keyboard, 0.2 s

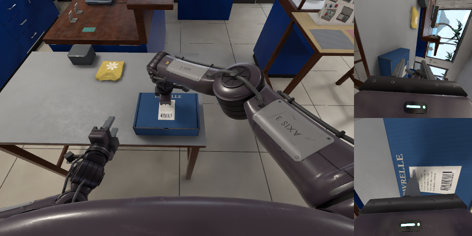R -47 631 507, 0 96 28, -1 28 -96, 0. L -235 529 307, 2 34 94, 0 -94 34, 44. Base. Head 0 57. Camera 720, 0 84 54, 100 0 0

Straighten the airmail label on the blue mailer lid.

R> f1 w1
